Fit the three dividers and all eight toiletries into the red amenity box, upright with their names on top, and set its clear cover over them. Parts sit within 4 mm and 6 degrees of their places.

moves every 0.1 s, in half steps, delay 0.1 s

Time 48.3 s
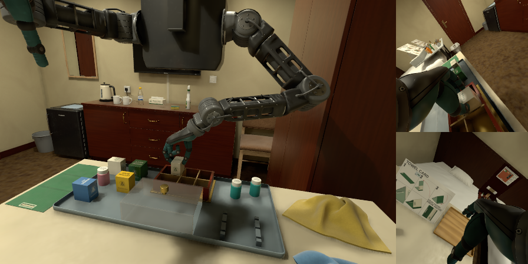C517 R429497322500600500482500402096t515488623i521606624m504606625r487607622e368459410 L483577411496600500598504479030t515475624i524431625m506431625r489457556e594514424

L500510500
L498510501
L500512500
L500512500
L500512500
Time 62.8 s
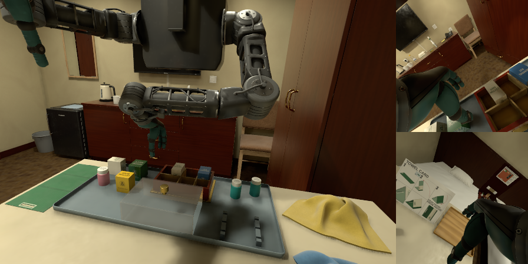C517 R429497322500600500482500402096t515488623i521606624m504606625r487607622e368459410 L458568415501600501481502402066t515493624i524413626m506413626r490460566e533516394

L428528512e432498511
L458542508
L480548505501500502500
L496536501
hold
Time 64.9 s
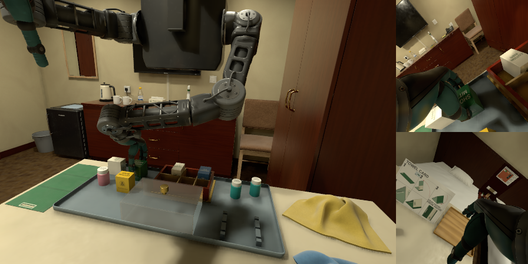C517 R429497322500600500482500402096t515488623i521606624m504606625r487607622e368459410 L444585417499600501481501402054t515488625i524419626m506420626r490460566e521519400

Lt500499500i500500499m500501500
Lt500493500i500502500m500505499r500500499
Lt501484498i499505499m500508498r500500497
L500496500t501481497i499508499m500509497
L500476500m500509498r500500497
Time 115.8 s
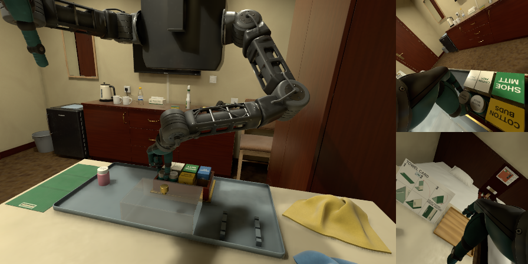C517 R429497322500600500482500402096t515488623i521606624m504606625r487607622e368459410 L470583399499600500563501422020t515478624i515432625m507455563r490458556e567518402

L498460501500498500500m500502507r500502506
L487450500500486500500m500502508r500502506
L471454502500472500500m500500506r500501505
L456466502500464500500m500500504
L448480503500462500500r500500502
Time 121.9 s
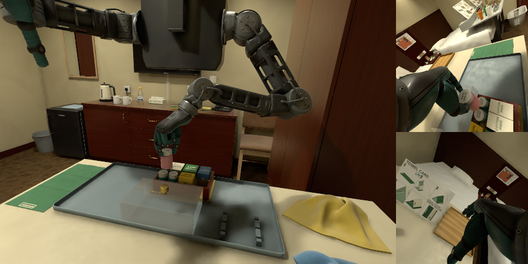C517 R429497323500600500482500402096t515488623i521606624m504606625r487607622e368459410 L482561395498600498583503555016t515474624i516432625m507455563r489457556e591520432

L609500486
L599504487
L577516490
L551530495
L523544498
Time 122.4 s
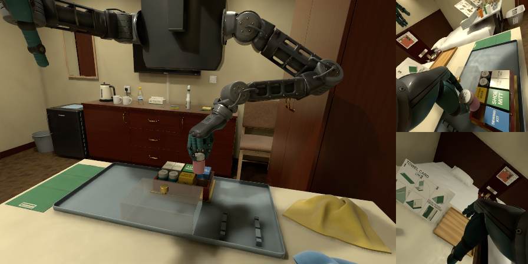C517 R430497322500600500482500402096t515488623i521606624m504606625r487607622e368459410 L504564392498600498584503555016t515474624i516432625m507455563r489457556e610498435

L508548499
L500532500
hold
hold
hold
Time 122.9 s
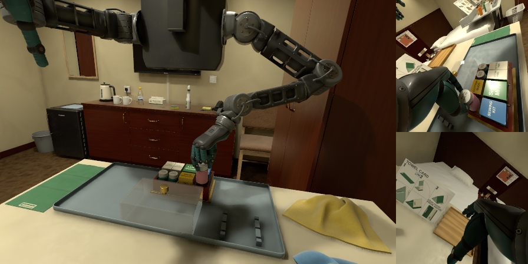C517 R429497322500600500482500402096t515488623i521606624m504606625r487607622e368459410 L505571392498600498584503555016t515474624i516432625m507455563r489457556e609500437

hold
L502500499503498501500
L502502499505498502500
L501506497t503483495i502516495
L500510500
L500512500
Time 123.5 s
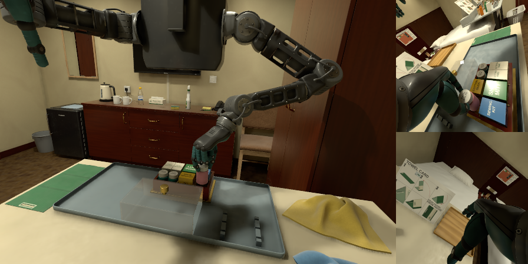C517 R429497322500600500482500402096t515488623i521606624m504606625r487607622e368459410 L505572392497600500583503556016t516474624i515432625m507455563r489457556e609500436

L500512500
L500510500t501484496
L500510500
L500510500
L500510500
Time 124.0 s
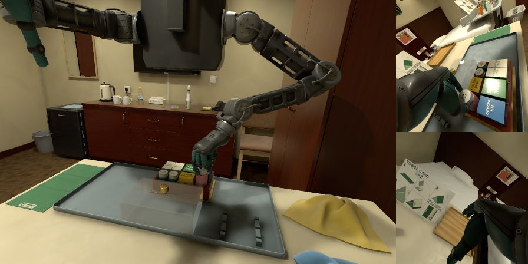C517 R429497322500600500482500402096t515488623i521606624m504606625r487607622e368459410 L505575392497600500583503556016t517474624i515432625m507455563r489457556e608502437

L500510500
L500512500
L500512500
L500510500
L500510500
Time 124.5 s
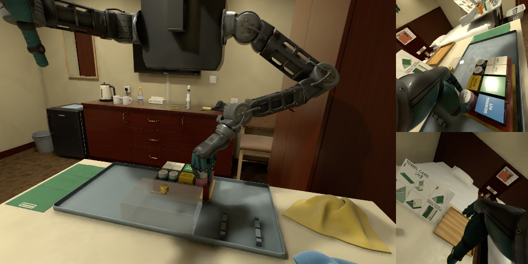C517 R429497322500600500482500402096t515488623i521606624m504606625r487607622e368459410 L505578392497600500583503556016t517474624i515432625m507455563r489457556e608503437

L500510500
L500512500t500484496
L500512500
L500510500
L500510500
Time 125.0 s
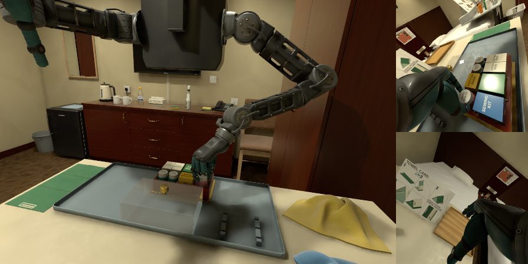C517 R429497322500600500482500402096t515488623i521606624m504606625r487607622e368459410 L505581392497600500583503556016t516475624i515432625m507455563r489457556e607505438

L500510500
L500510500
hold
L500502500
hold
hold
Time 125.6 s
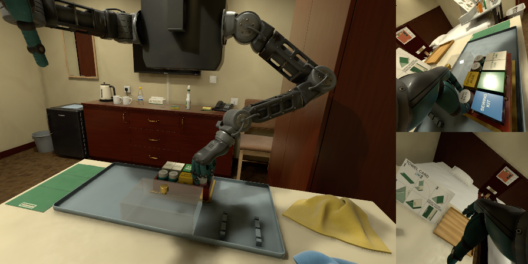C517 R429497322500600500482500402096t515488623i521606624m504606625r487607622e368459410 L505583392497600500583503556017t516475624i515431625m507455563r489457556e606505438

Lt500492498i501508498
Lt501500500i500501500
Lt500502500i500498500
Lt500502500i500498500
hold
Lt500501500
L500488500t500502500i500498500
L500466500
L497448497500502500500t500502500m500501502r500501502
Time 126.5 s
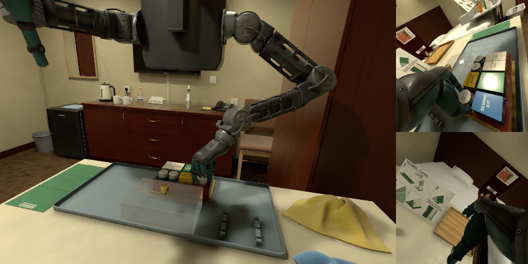C517 R429497323500600500482500402096t515488623i521606624m504606625r487607622e368459410 L505580392497600500583503556022t516478624i515428625m507455563r489457556e607504438

L488438489500508500500i500499500m500501505r500501505
L471444476500516500500m500502507
L452458459498526501500i500499500m500501507r501501506
L436474448498532501500m499500506r501501505
L429488440499534498500r500501505
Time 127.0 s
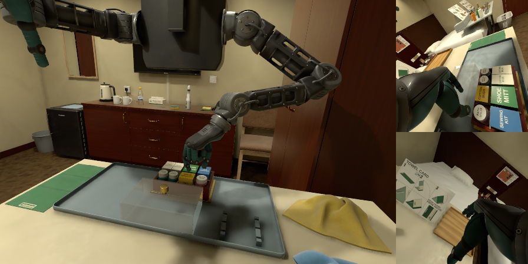C517 R429497322500600500482500402096t515488623i521606624m504606625r487607622e368459410 L496568384497600499591503541023t516479624i515427625m507457572r490459563e603506427

L426496439499534498500m500500503
L426500439498534501500
L437506448498526501500m500500501
L453510461498516501500
L473510478500508500500
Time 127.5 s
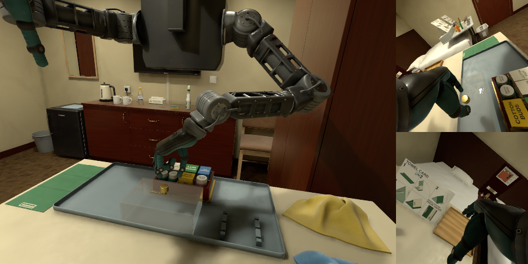C517 R429496322500600500482500402096t515488623i521606624m504606625r487607622e368459410 L479569370498600499599503516023t516479624i515426625m506457574r490460566e585514412

hold
L499502498
hold
hold
L500514500498500501500
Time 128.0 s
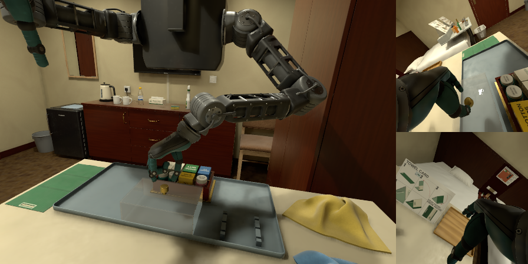C517 R429497322500600500482500402096t515488623i521606624m504606625r487607622e368459410 L478569369497600499599503515023t516479624i515426625m506457574r490460566e583515411

L500530500
L501538502
L500534500
L500520500
hold
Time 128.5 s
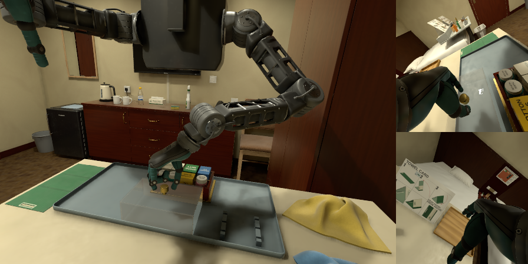C517 R429497322500600500482500402096t515488623i521606624m504606625r487607622e368459410 L478577369497600499599503515023t516479624i515426625m506457574r490460566e582517412

hold
Lt500496500i500504500
hold
Li500504500
Lt499497500i499505500
Lt499497500
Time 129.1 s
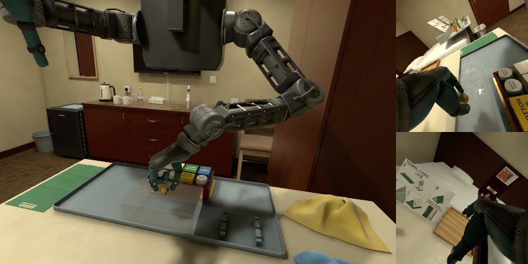C517 R429497322500600500482500402096t515488623i521606624m504606625r487607622e368459410 L478577369497600498599503515017t516475624i515431625m506457574r490460566e582517412

Lt500497500i500505500
Lt500496500i501505500
Li501505500
Lt500496500i500503500
Lt500496499i500505498
Lt501487496i502515495m500500497r500500498
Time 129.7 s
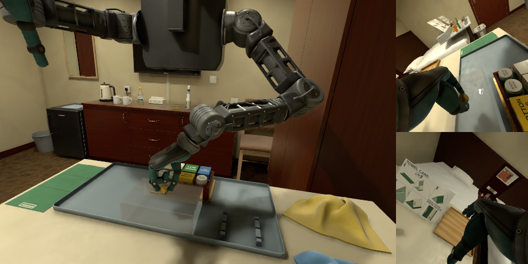C517 R429497322500600500482500402096t515488623i521606624m504606625r487607622e368459410 L478577369497600498599503515009t515470624i515437625m506457573r490460565e582517412

Lt502478492i504523491r500500497
L500496500t502476491i504525490m500500497
L500474500m500500497r500500497
L499446498m500500497r500500497
L501418497m500500497
L503404501m500500497r500499497
L507416521
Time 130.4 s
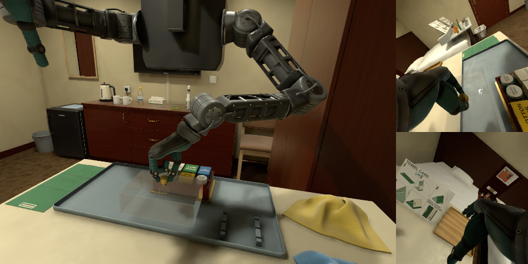C517 R429497322500600500482500402096t515488623i521606624m504606625r487607622e368459410 L478564369497600498599503515008t515470624i515437625m506456568r490459561e585513410

L513440544m500500497r500499497
L525470574
L533490595m500500497r500499498
L537498606
L535502607
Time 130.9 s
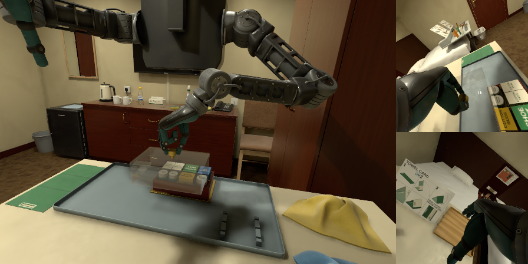C517 R429497323500600500482500402096t515488623i521606624m504606625r487607622e368459410 L484554386497600498599503515008t515469624i515437625m506456564r490458557e596508418

L531514589m500499499r500499499
L524530568
L513542538
L504546518
L499530504
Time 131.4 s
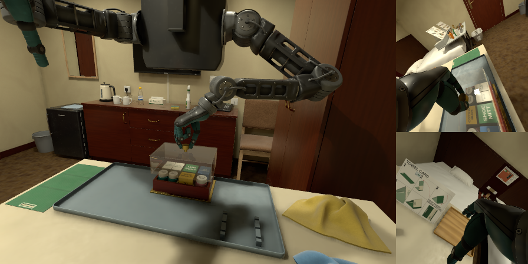C517 R429497323500600500482500402096t515488623i521606624m504606625r487607622e368459410 L490561404497600499599503515008t515469624i516437625m506455563r489457556e603505427

L500510500
hold
hold
hold
L499500498
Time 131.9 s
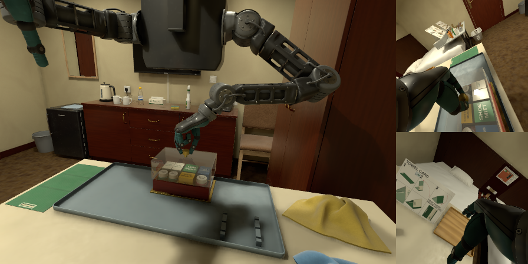C517 R429497322500600500482500402096t515488623i521606624m504606625r487607622e368459410 L490563404497600499599503515008t515469624i516437625m506455563r489457556e603506427

L499502498
L498506501
L498510501
L500510500
L500510500
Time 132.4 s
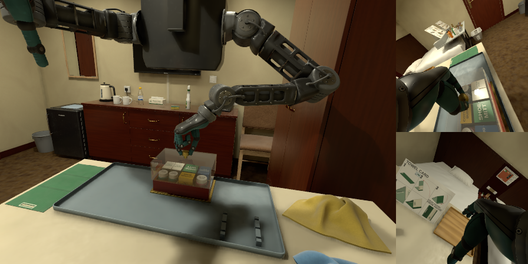C517 R429497323500600500482500402096t515488623i521606624m504606625r487607622e368459410 L490565404497600499599503515008t515469624i516437625m506455563r489457556e602507427

L500510500
L500510500
L500510500
L500510500
L500510500
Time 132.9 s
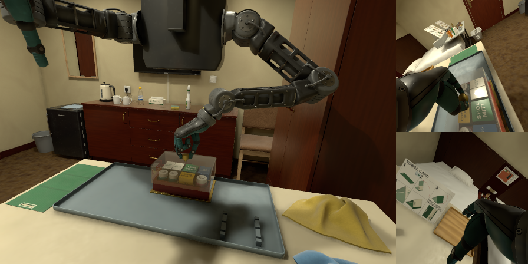C517 R429497322500600500482500402096t515488623i521606624m504606625r487607622e368459410 L490568404497600499599503515008t515469624i516437625m506455563r489457556e602507428

L500508500
L500510500
L500510500
L500510500
L500510500
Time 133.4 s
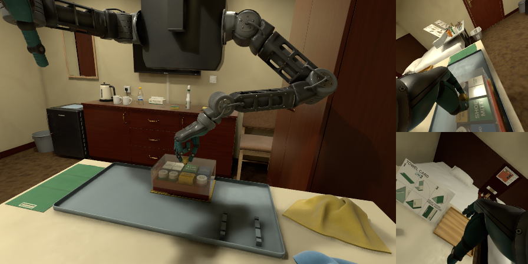C517 R429497323500600500482500402096t515488623i521606624m504606625r487607622e368459410 L490571404497600499599503515008t515469624i516437625m506455563r489457556e601508428

L500510500
L500510500
L500510500
L500510500
L500510500
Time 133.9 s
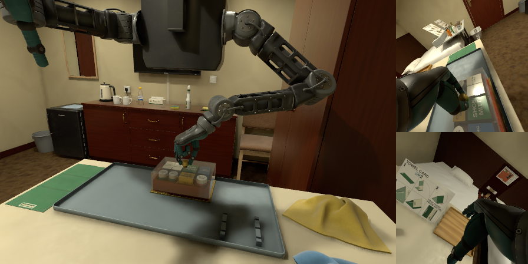C517 R429497322500600500482500402096t515488623i521606624m504606625r487607622e368459410 L490574404497600499599503515008t515469624i516437625m506455563r489457556e601509429

L500508500
L500504500
hold
hold
L500498500
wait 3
L500500500t502486496i502515495
Lt500498499i500503499
Lt500502500i500498500
Lt500503500i500496500
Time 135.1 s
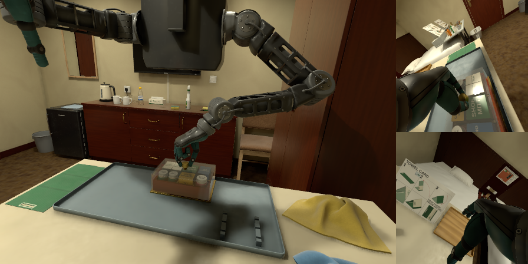C517 R429497322500600500482500402096t515488623i521606624m504606625r487607622e368459410 L490575404497600499599503515011t515471624i515436625m506455563r489457556e600509429

Lt500504500i500496500
Li500497500
Lm500501503r500501503
Li500499500m500501507r500502506
L500492500i500499500m500502507r501503507
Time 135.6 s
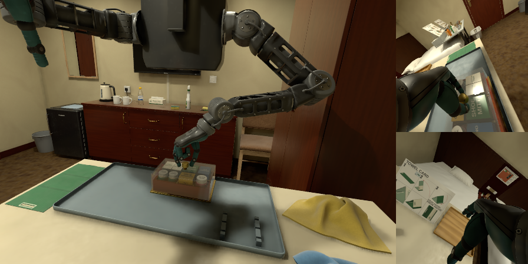C517 R429497322500600500482500402096t515488623i521606624m504606625r487607622e368459410 L490575404497600499599503515016t515475624i515432625m506456565r490457557e600509429

L500472500m500500506r500502506
L502446495t500511500i500490500m500500505r500501504
L508424487t500518501i500483500m500499503r500500503
L519414474m500500502
L530418458t500509500
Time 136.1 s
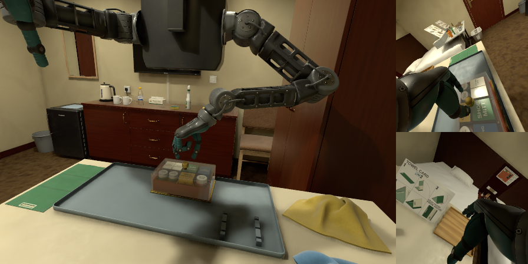C517 R429497322500600500482500402096t515488623i521606624m504606625r487607622e368459410 L491563403497600499599503515035t515487624i515419625m506457573r490460565e604503426

L541428441m500500501
L548438431
L546448431
L536460445
L524474464
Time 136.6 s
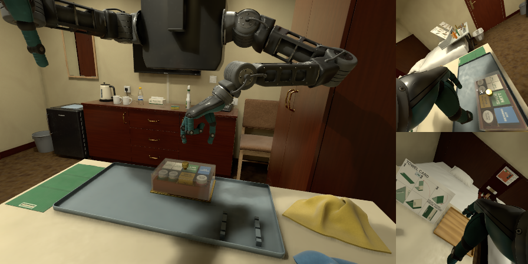C517 R429497322500600500482500402096t515488623i521606624m504606625r487607622e368459410 L502546387497600498599503515043t515493624i515414625m506457574r490460566e610488422

L511488483
hold
hold
hold
hold
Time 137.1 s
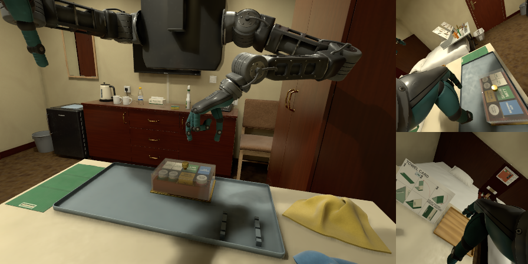C517 R429497322500600500482500402096t515488623i521606624m504606625r487607622e368459410 L504543384497600499599503515043t515493624i515414625m506457574r490460566e611487422

hold
hold
hold
hold
hold
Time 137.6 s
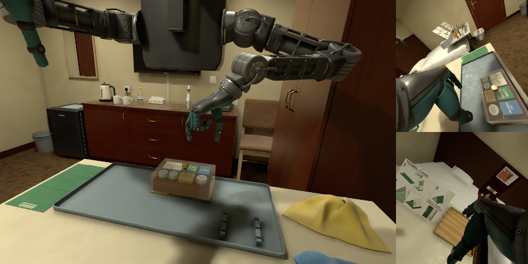C517 R429497322500600500482500402096t515488623i521606624m504606625r487607622e368459410 L504543384497600499599503515043t515493624i515414625m506457574r490460566e611487422

done
